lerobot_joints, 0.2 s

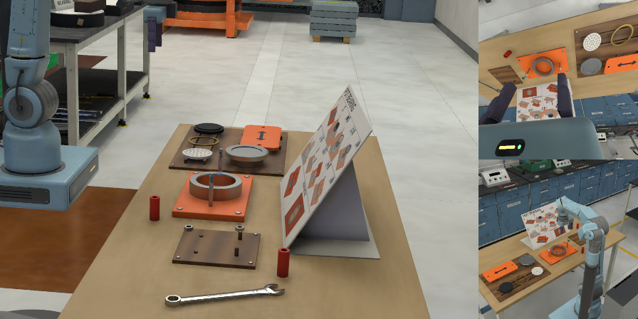R joints 6 -1 -7 102 -29 95 -42, 405 -81 334, 0 0 -100, 0 100 0, 72. Torso joints 459. Base. Camera 743 -1928 641, -7 95 -30, 100 8 4
{"j1.pos": 5.9, "j2.pos": -1.3, "j3.pos": -7.1, "j4.pos": 102.0, "j5.pos": -28.8, "j6.pos": 94.9, "j7.pos": -41.6, "grip.pos": 100, "t1.pos": 459.1, "forward.pos": 0.0, "left.pos": 0.0, "turn_left.pos": 0.0}

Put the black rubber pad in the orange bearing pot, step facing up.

{"j1.pos": 2.6, "j2.pos": -1.2, "j3.pos": -3.5, "j4.pos": 105.6, "j5.pos": -26.7, "j6.pos": 90.1, "j7.pos": -32.7, "grip.pos": 100, "t1.pos": 459.1, "forward.pos": 0.0, "left.pos": 0.0, "turn_left.pos": 0.0}
